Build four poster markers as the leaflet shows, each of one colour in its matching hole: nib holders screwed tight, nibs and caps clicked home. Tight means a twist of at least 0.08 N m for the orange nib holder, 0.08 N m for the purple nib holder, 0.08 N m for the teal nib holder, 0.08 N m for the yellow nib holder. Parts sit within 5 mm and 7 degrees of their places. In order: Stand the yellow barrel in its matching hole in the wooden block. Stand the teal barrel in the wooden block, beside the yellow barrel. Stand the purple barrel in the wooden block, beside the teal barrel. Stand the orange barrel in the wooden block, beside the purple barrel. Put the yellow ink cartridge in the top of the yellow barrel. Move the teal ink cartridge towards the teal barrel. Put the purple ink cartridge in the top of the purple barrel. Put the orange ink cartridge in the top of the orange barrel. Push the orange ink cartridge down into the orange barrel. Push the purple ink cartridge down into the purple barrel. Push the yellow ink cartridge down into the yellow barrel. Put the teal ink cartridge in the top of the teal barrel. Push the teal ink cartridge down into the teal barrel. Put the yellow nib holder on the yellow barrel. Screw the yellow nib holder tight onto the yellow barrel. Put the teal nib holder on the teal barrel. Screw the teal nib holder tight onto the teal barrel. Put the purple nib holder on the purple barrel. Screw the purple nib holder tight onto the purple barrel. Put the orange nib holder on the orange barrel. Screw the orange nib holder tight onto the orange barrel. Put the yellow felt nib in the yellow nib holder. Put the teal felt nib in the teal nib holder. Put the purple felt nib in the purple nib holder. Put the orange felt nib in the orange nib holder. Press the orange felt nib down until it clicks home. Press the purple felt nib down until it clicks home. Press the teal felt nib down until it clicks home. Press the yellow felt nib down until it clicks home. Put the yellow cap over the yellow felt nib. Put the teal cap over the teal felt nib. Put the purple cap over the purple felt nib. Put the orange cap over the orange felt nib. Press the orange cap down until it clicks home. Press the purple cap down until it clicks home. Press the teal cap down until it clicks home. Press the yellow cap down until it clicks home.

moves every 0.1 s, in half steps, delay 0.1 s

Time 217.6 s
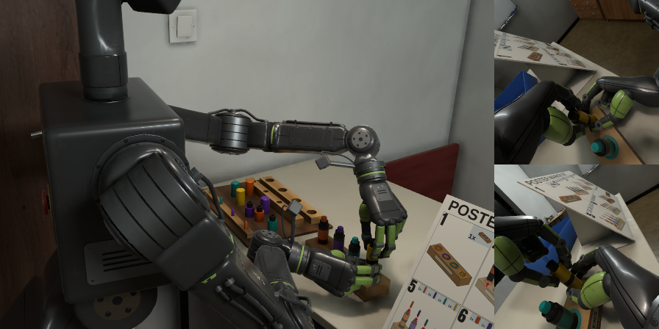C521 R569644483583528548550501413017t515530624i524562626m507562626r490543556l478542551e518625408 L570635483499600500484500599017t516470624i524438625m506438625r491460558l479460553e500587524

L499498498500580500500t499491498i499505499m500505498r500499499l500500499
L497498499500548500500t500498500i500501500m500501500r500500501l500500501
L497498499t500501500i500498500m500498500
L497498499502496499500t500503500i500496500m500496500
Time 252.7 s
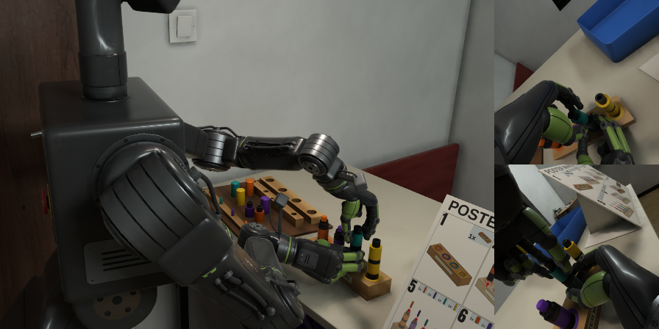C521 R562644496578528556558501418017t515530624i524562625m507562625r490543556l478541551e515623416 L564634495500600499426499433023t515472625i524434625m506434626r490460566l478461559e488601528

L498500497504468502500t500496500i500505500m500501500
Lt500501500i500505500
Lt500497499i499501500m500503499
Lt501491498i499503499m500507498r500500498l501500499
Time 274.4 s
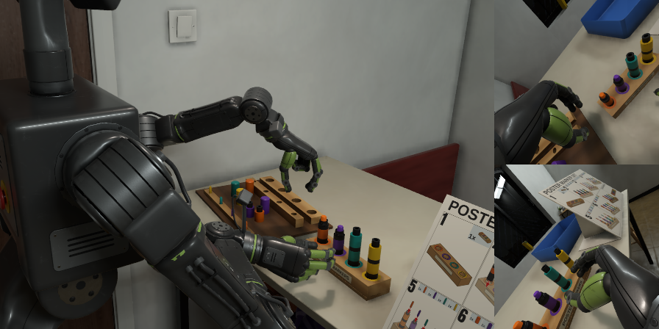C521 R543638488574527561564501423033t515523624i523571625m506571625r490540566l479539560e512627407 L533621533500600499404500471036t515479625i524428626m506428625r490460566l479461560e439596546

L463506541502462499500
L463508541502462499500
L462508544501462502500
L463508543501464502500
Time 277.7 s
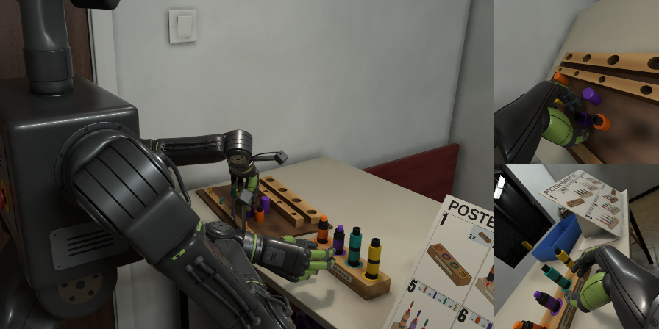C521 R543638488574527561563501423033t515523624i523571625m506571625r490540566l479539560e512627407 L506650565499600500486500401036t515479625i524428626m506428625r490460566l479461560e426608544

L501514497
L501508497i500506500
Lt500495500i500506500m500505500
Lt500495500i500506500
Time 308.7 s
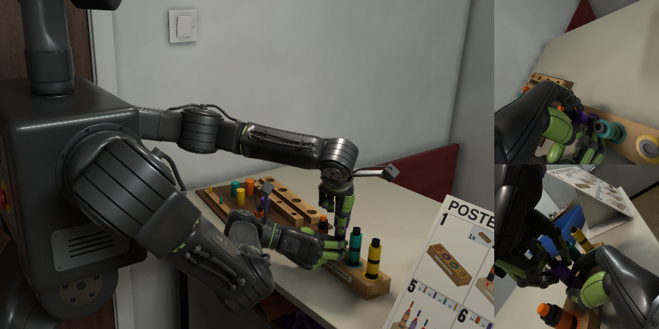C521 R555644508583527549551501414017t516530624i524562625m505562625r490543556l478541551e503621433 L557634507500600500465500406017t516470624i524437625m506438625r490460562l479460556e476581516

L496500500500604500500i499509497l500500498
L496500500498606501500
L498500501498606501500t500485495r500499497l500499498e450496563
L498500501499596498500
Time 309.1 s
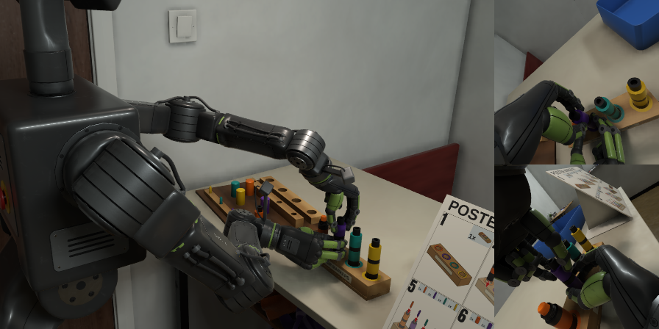C521 R555644508583527549551501414017t515530624i523562625m505562625r490543556l478541551e503621433 L556635508499600500410499457017t516470624i524438626m506438625r490460559l479460554e465580533

L500498500499584498500e477486529
L500498500500580500500r499499499l500499499
L500498500500576500500
L500498500497574499500
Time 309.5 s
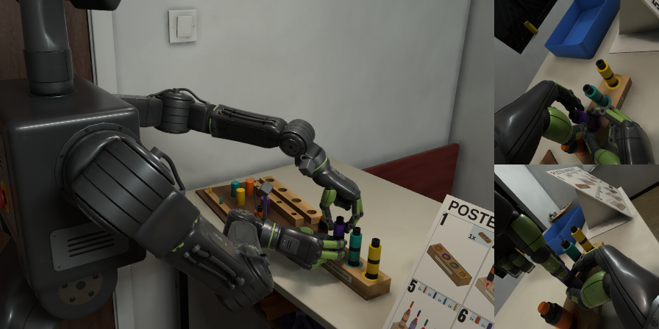C521 R555644508583527549551501414017t515530624i523562625m505562625r490543556l478541551e503621433 L556635508499600500402499519017t516470624i524438625m506438625r490459557l478459552e462579537

L500498500500576500500t500485496r500498499l500499499
L500498500502576499500
L500498500500574500500t499486496m500507497
L498498496499558498500t500493498i499504499m500503499r500501500
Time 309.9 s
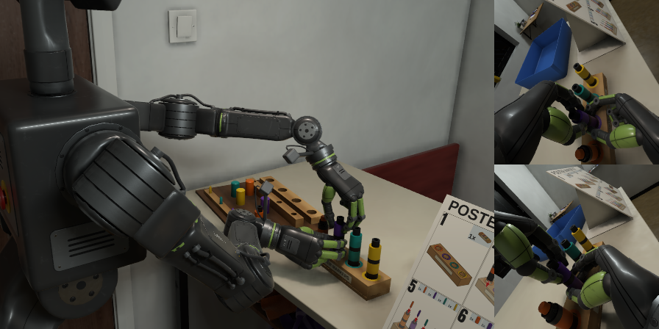C521 R555644508583527549551501414017t515529624i523562625m505562625r490543556l478541551e503621433 L557634508499600500426499567017t516470624i524438625m506438625r490457556l478458551e468581528

L498498494499530498500t500501500i500499500m500499500l500501501
L497498499502506499500t500502500i500497500m500498500
Rt502530488m501486494 L497496499502490499500t500504500i500496500m500496500
L496496502502468499500t500505500i500493500m500494500r500501502l501501502
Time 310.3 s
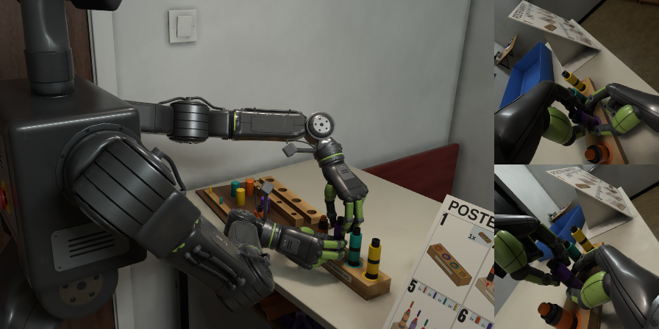C521 R555644508583527549551501414017t515529624i523562625m505562625r490543556l478541551e503621433 L557634508499600500439500579022t515472624i524435626m506436626r490458556l478459552e470581525

L496498502500442500500t500505500i500495500r500501506l501501504e459502553
L496498500500426500500t500502501
L497496497499424498500l500501503
L496498495499426498500r500500502l500500503e480490525
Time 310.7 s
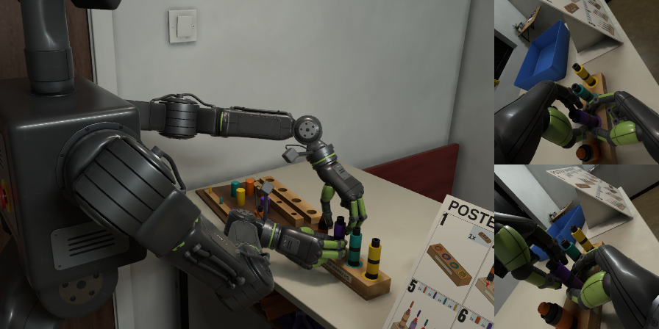C521 R555644508583527549551501414017t514530624i524562625m507562625r490543556l478541551e503621433 L556634509499600500412499547032t515477624i524430626m506430626r490459561l478460555e462579536

L498496494498426501500r500500502l500500502
L498498494498422501500r500500502
L500498496500420500500r500500502l501500501
L500498496500414500500r500500502
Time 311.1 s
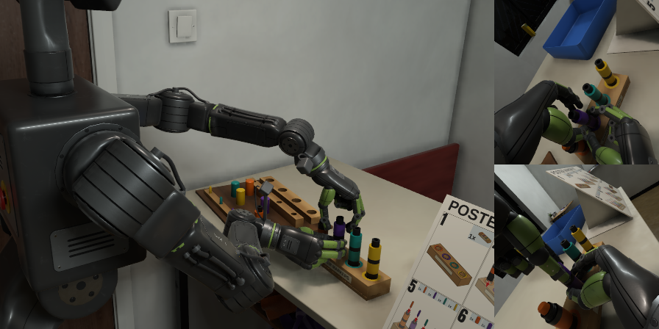C521 R555644508583527549551501414017t514530624i524562625m507562625r490543556l478541551e503621433 L556635508499600499400499493031t515476625i524430626m506430626r490459564l478460558e462578536

L500496496500404500500r500500502
Rt504530488 L500496496500396500500l500501501
L503498497500392500500
L501498497501396502500t500493500i500506500m500506500l500501501e558498403
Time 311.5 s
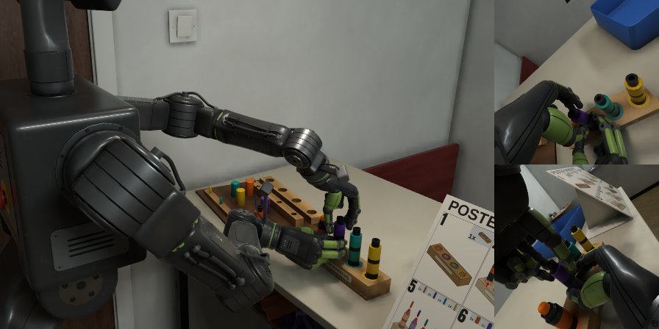C521 R555644508583527549551501414017t515530624i524562625m507562625r490543556l478541551e503621433 L556634508500600499429499429031t515476625i524430626m506430626r490460566l479460559e472580524

L498500496501404502500
L498498496501414502500t500493500i500506500m500506500
L497500497501448502500t500494500i500506500
L497498497500482500500t500496499i499502500m500503499
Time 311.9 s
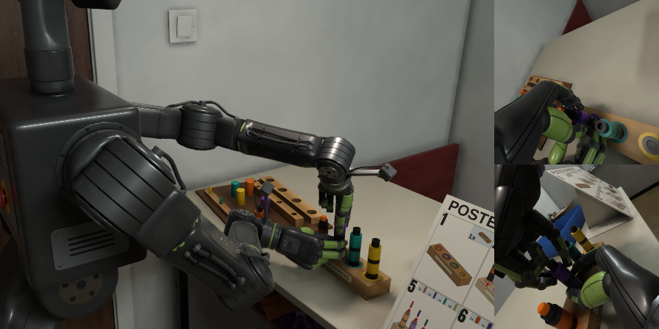C521 R555644508583527549551501414017t515530624i524562625m507562625r490543556l478541551e503621433 L557634507500600500487500401021t515470625i524435626m506435626r490460566l478461559e481578505

L496500500t501490496i499505498m500506497r500500498l501500498
Lt502483494i498507497m500509496r500500497
L497500499500506500500t502482494i499508497m500509496l501500497
L497498499500536500500r500500497
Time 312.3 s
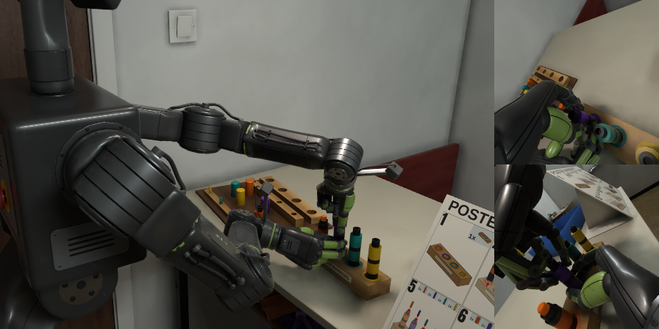C521 R555644508583527549551501414017t515530624i524562625m507562625r490543556l478541551e503621433 L557634508500600500490500400018t515469624i524436625m506435625r490460564l479461558e480579505

L497498499500570500500r500500497l501500497e466500587
L494500500500592500500
L494500500500602500500r500500497l500499498
L494500500498606501500l500500498
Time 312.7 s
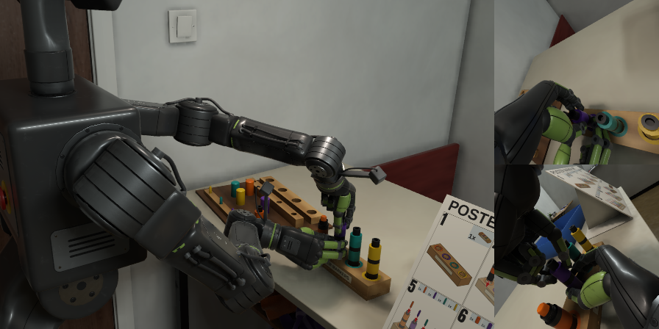C521 R555644508583527549551501414017t515530624i524562625m507562625r490543556l478541551e503621433 L556635507500600500441500420017t516468624i524436625m506436625r490460561l479461555e471579524

L496500500498606501500e447498571
L497500499500600500500i498509498r500499497l500499498
L498500501499590498500e471488535
L498500501497582499500
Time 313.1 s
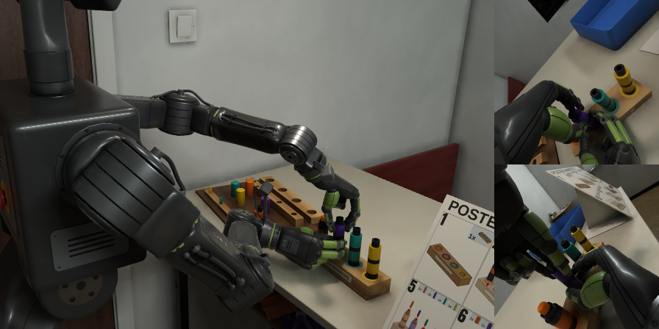C521 R555644508583527549551501414017t515530624i524562625m507562625r490543556l478541551e503621433 L556635508499600500401499483017t516468624i524436625m506436625r490459558l479460552e462577537

L498500501498576501500
L500500500500572500500t500484495i499509497r499499499l500499499
L500500500500572500500
L501500502500574500500
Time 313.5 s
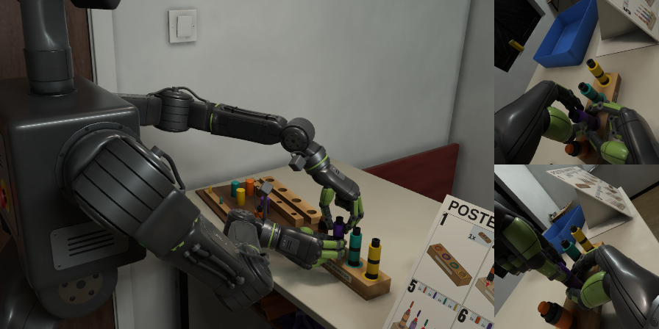C521 R555644508583527549551501414017t515530624i524562625m507562625r490543556l478541551e503621433 L556635508500600500407500538017t516469624i524436626m506436625r490458557l478459551e462579536

L501500502500576500500r500498499
L500500500500570500500t500489497i499506498m500506498r500499500
Rt505531487 L497498497500546500500t500497499i500502499m500502499
Lt500501500i500499500m500499500r500501500
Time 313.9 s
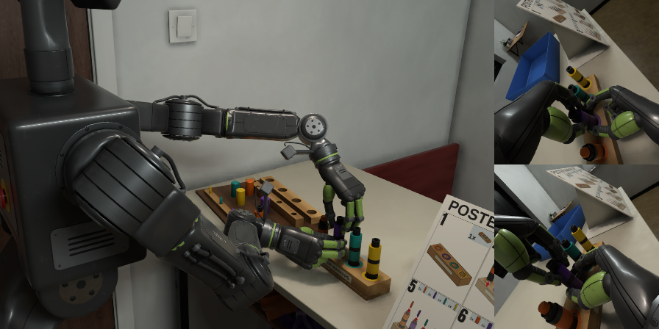C521 R555644508583527549551501414017t515530624i524562625m507562625r490543556l478541551e503621433 L556635509499600499437500578018t516469624i524436625m506436625r490457556l478458551e470580525

L497498499502498499500t500503500i500497500m500497500r500501500
L498498501502480499500t500506500i500495500m500495500r500501501l500500501
L498498501502456499500t499507500i499495500m500494500r500501502l500501501
L497498499500436500500t499505500i499496500m500495500r500501506l501502505e459494553
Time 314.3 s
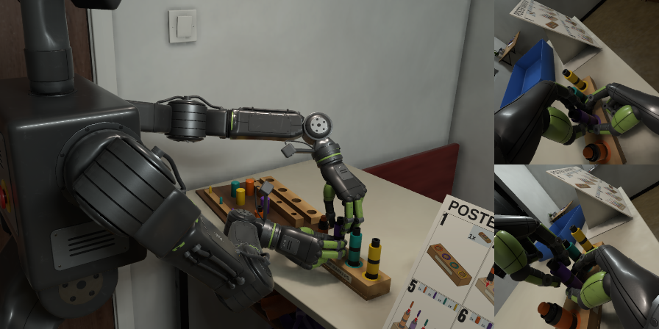C521 R555644508583527549551501414017t516530624i524562625m507562625r490543556l478541551e503621433 L556635509499600500432500574027t516473624i524432625m506431625r490458557l478459551e467581530

L497496497500426500500t500502500m500499500r500501505l500501504
L496496495499426498500i500501500m500501500l500501503
L498496494499426498500i500501500m500502500r500500502l500500502e484504515
L500498494498424501500r500500502e493536494
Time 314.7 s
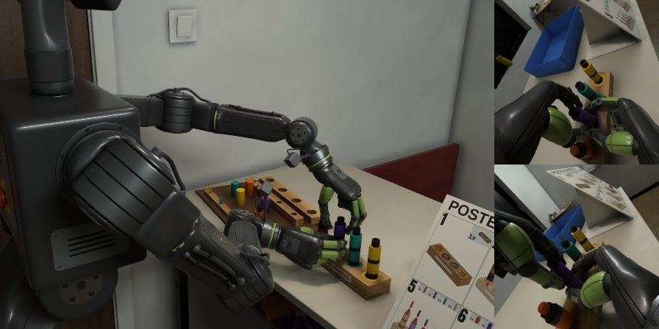C521 R555644508583527549551501414017t516530624i524562625m507562625r490543556l478541551e503621433 L556635509500600500404500530032t515477624i524430625m506429625r490460562l478460556e461578538

L500498496498412501500r500500502l501500502e505550476
L500496496500402500500r500500502
L500498496502394499500r500500502l500500502
L500496496502392499500t500495500i500505500m500505500r500500502l500500502
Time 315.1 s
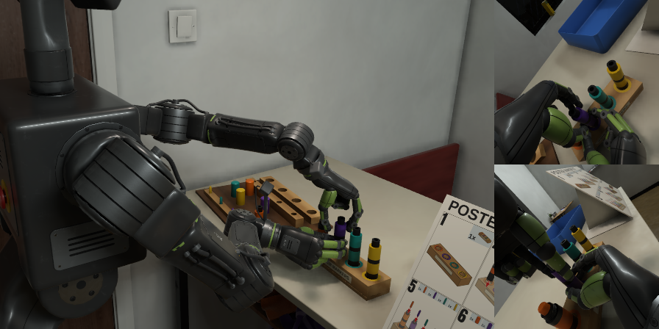C521 R555644508583527549551501414017t516530624i524562625m507562625r490543556l478541551e503621433 L556635508500600499407499464032t515477624i523430625m506430625r490460564l479461558e464585531

Rt503530488 L500498496501390502500e561498415
L500500496501396502500i500505500m500505500e564472412
L498498496501434502500t500496500i500506500m500505500
L497494499501474502500t499496500i500501500m501500500
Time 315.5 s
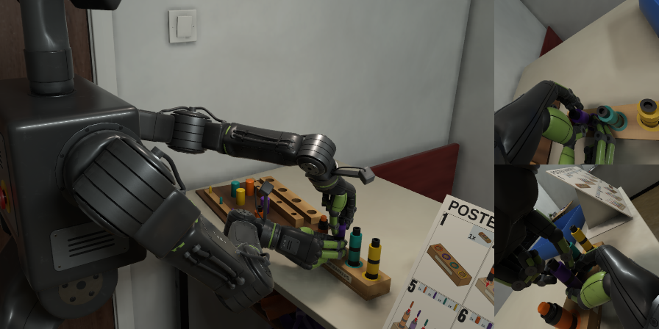C521 R555644508583527549551501414017t516530624i524562625m507562625r490543556l478541551e503621433 L557635507500600500456500410022t516472624i524435626m506435625r490460566l478461559e475582516

Li500499500m500499500
L496498500500500500500t500495499i499504499m500503499r500500499
Lt501490497i499509498m499508497r500500497l501500498
Lt502485495i498512497m499511496
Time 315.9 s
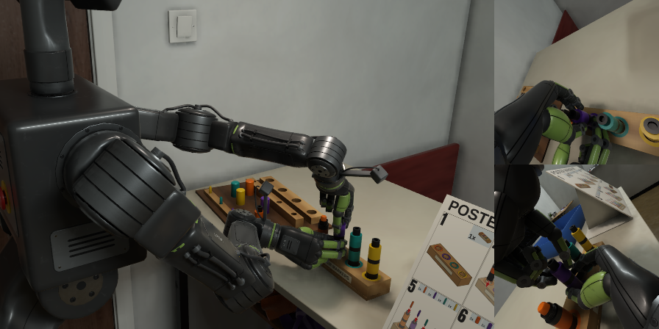C521 R555644508583527549551501414017t516530624i524562625m507562625r490543556l478541551e503621433 L556634508500600500461500408020t515470624i524435626m506435626r490460566l478461559e476582515

L499498498500506500500t502484494r500500497l501500497
L498498501500536500500t502483494i498511496r500500497
L498500501500568500500t501489497i499508498m500506498l501500498e465496564
L496500502500582500500t501488496i499509497r500500497l500500498
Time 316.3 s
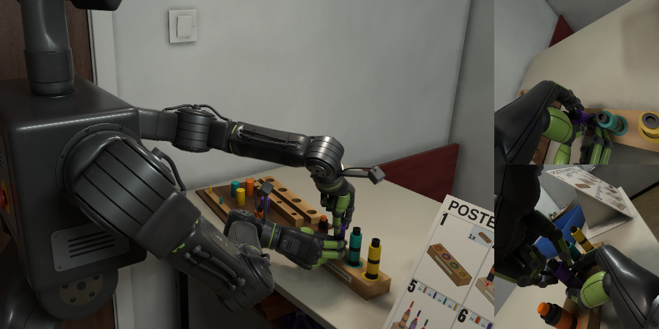C521 R555644508583527549551501414017t516530624i524562625m507562625r490543556l478541551e503621433 L557635508500600500445500416017t516469624i524437626m505437625r490460562l479461556e472582522

L494498502500586500500t500486495m500507497l500500498
L496498500500586500500t500483495i498511497r500500497l500500498
L497498499500586500500t499483494i498511496m500508497r500499497l500499498
L498498501499584498500l500499498e471492535
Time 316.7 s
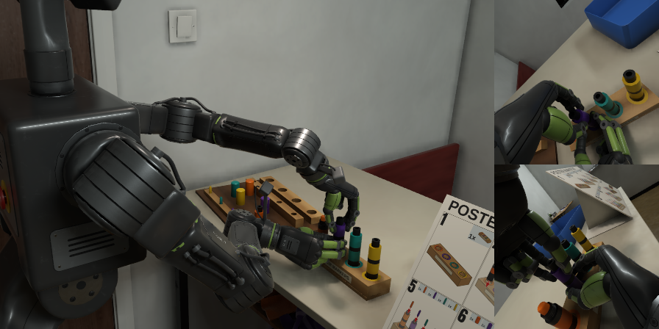C521 R555644508583527549551501414017t516530624i524562625m507562625r490543556l478541551e503621433 L556635508499600500407499464017t518469624i524436626m505438625r490460559l479460554e463582534

L498498501497582499500i499512496l500499498
L498498501499564498500
L499498498499544498500t494484494m501506497r499499499l500499499
Ri498488496 L498498496500524500500
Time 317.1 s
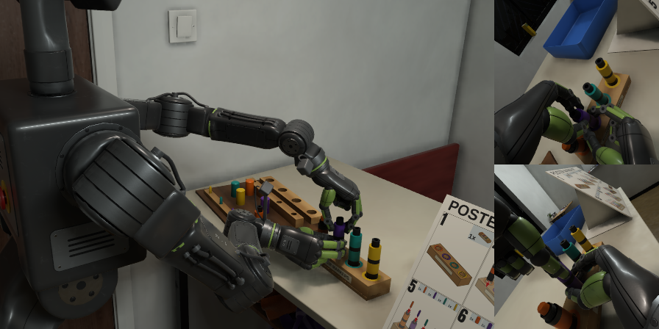C521 R555644508583527549550501414017t516529624i523561624m507561624r490543556l478541551e503621433 L556635509500600500401500515016t521468623i524435626m505439624r490459557l478459552e460581537

hold
Lt491484495i498513496m500505498r500498499
Rt502532487i499489496m499489495 L497498497498502501500
hold
